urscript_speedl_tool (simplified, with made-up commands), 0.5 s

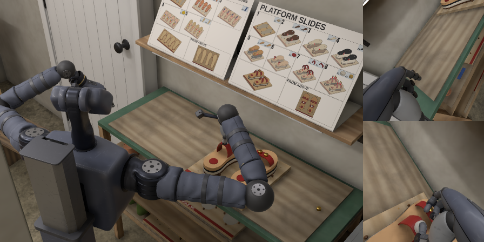R 157 1072 1335, 0 100 1, 25 -1 97, 12, tips 17 28 105, 17 66 108, 6 44 74, -10 40 66, -21 39 60. L -363 1070 1560, 0 100 0, -96 0 -29, 72, tips 15 12 123, 15 -105 123, 6 -43 74, -10 -41 66, -22 -39 60. Base. Camera 1991, -1 59 81, 100 1 0

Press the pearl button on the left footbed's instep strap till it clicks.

right: speedl(in_tool([0.000, 0.000, 0.004, 0.00, 0.00, 0.00]), a=5)
right: rq_move(220)
right: set_thumb([0.000, 0.000, 0.000])
right: set_index([0.000, 0.000, 0.000])
right: set_middle([0.000, 0.000, 0.000])
right: set_ring([0.000, 0.000, 0.000])
right: set_little([0.000, 0.000, 0.000])
left: speedl(in_tool([0.000, 0.000, -0.002, 0.00, 0.00, 0.00]), a=5)
left: rq_move(65)
left: set_thumb([0.000, 0.000, 0.000])
left: set_index([0.000, 0.000, 0.000])
left: set_middle([0.000, 0.000, 0.000])
left: set_ring([0.000, 0.000, 0.000])
left: set_little([0.000, 0.000, 0.000])
set_base([0.000, 0.000, -0.002])
